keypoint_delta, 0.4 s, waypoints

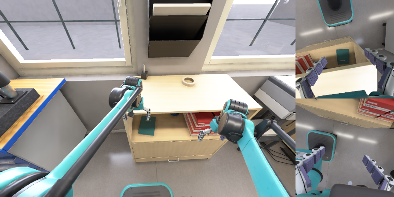R 349 596 299, 0 100 0, 100 0 5, 116. L -64 550 401, 0 100 0, -100 0 -5, 116. Camera 967, 0 69 73, 100 0 0

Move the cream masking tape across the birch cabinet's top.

R496441601507496568507491548 L501501500499500500499500500
